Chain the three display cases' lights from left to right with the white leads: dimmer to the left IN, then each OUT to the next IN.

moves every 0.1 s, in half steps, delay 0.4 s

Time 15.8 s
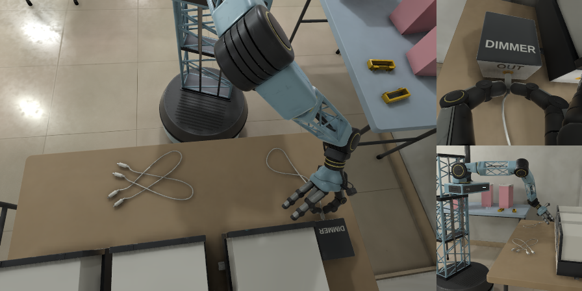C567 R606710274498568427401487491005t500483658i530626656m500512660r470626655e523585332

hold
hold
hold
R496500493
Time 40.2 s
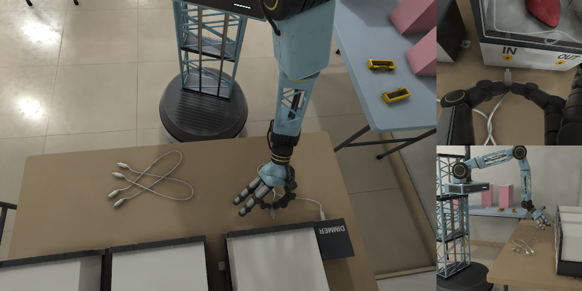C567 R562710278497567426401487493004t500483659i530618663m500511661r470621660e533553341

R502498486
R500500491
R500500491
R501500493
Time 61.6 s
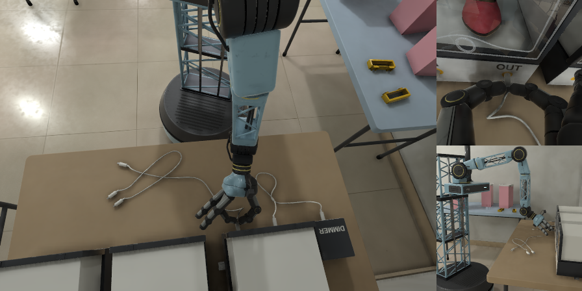C567 R531710265497553415401488496004t500483659i530619662m500510659r470626655e517559335

Ri500503497
Ri500503497r500499501
hold
hold
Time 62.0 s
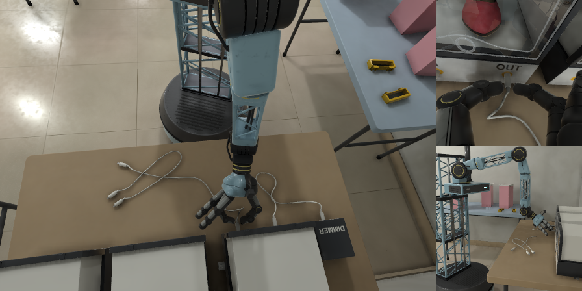C567 R531710265497553415401488496017t500477659i530621660m500518659r470626656e517559335

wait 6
R499496503
R498480517
R496464531500502500500
R494456537500512500500
R491460534500524500500
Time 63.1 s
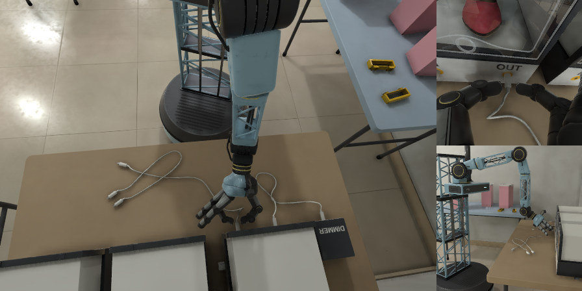C567 R531710265497553415401488496022t500476658i530625657m500521660r470625657e517559335

R481466537503532501500
R468468539503536501500
R457476538504538500500
R448486534504540500500
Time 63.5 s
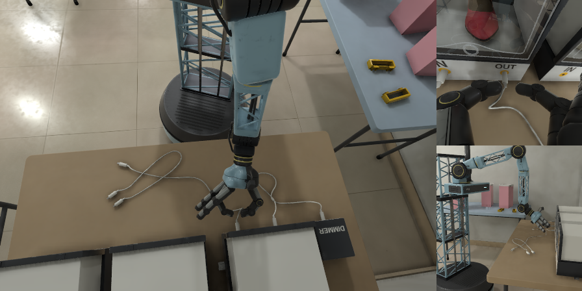C567 R530703271493553416401488501022t500476658i530625657m500521660r470625657e517553337

R443496530504540500500
R441500526503540501500
R440502523503540501500e500500500
R439506521504540498500e495502498
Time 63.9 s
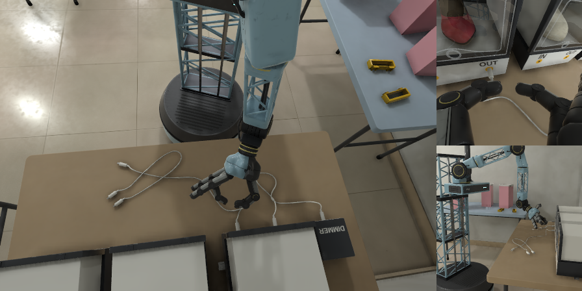C567 R523697279473555421404488525022t500476658i530625657m500521660r470625657e520546340

R439508521504540498500e487504496
R436508520504540498500
R438508519504538498500
R438508519504538498500
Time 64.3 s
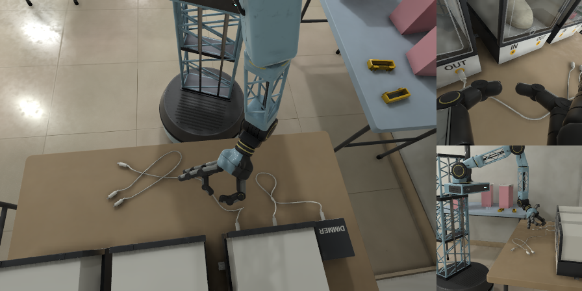C567 R509698285451557435416488553022t500476658i530625657m500521660r470625657e519545341

R439508521504538498500
R439508521504540498500
R438506519502540499500
R438506519502538499500
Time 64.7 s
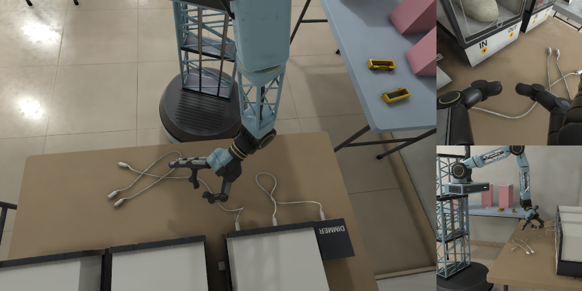C567 R496699290436560451433488573022t500476658i530625657m500521660r470625657e514546339

R438508519503538496500
R438508519503538496500
R438508519503538496500
R438508519501538497500
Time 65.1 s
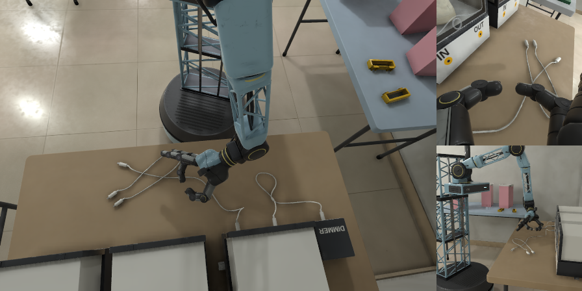C567 R484701294427561469452488587022t500476658i530625657m500521660r470625657e509548338

R436508520501538497500
R434510521501538497500
R437512522501536497500
R440514523501536497500
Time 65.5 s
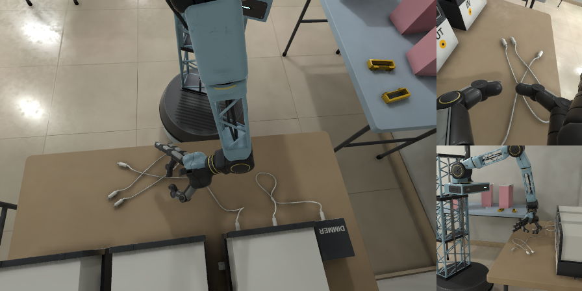C567 R470703299423563492480487597022t500476658i530625657m500521660r470625657e497551337

R440516523501538497500
R440518523501538497500
R446518522500534496500
R457518520500528496500
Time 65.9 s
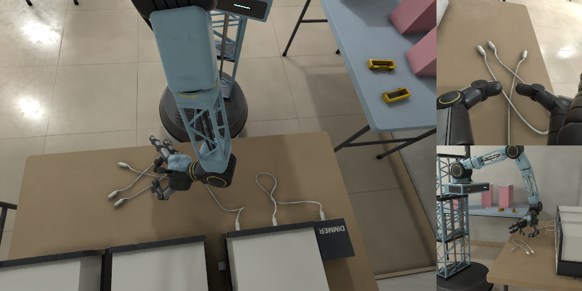C567 R458705303424564511503487599022t500476658i530625657m500521660r470625657e488553336

R466514518499522498500
R476510510500516500500
R489506506500508500500
R496502502
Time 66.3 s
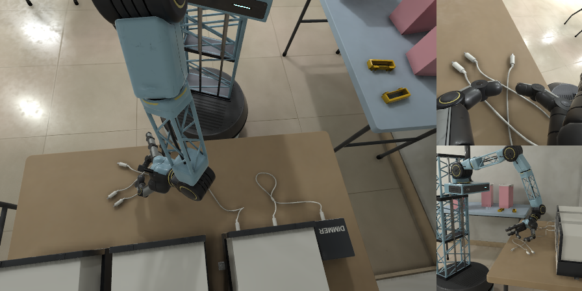C567 R446709309432567531530486595022t500476658i530625657m500521660r470625657e474560336

hold
hold
R472506512
R447512523
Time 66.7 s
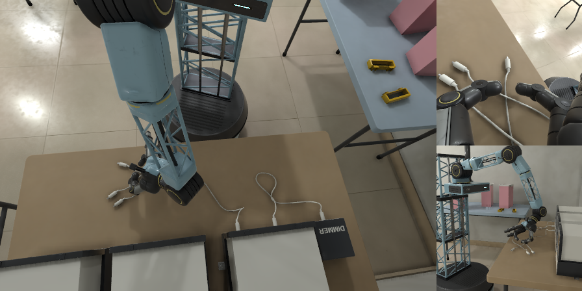C567 R443710310435567536537487592022t500476658i530625657m500521660r470625657e471562336

R436516529
R448520525498502501500
R466528518
R482534509
R492528502
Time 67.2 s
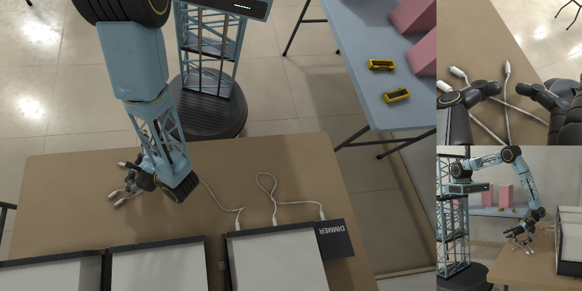C567 R438712313434567536537487592022t500476658i530625657m500521660r470625657e468562337

R498520501
R500510500
hold
hold
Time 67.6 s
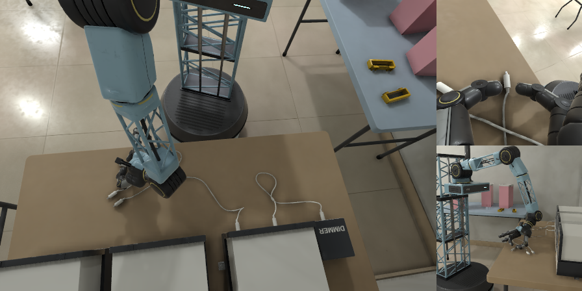C567 R430717316435567536538487592022t500476658i530625657m500521660r470625657e464565337

R500504500t500504500m500497500
R498506501t500506500m500495500
hold
Rm500495500
Rt500503501m500495501
